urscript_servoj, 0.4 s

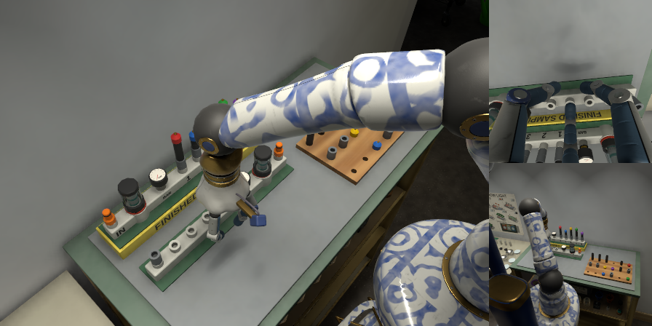R joints -52 31 -22 96 14 54 -34, 452 288 107, 1 1 -100, 50 86 2, 33, tips 0 -25 147, 21 12 147, -21 12 147. Torso joints 526. Base. Camera 123 523 770, 48 -42 -77, -66 -75 -1
servoj([-0.9147, 0.5493, -0.3806, 1.6794, 0.2479, 0.9432, -0.6007])
rq_move(196)
set_thumb([0.000, -0.025, 0.147])
set_index([0.021, 0.012, 0.147])
set_middle([-0.021, 0.012, 0.147])
set_torso([0.526])
set_base([0.000, 0.000, 0.0000])

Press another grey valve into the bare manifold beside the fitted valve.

servoj([-0.8089, 0.4014, -0.4193, 1.9372, 0.2185, 0.8413, -0.6930])
set_middle([-0.021, 0.013, 0.147])
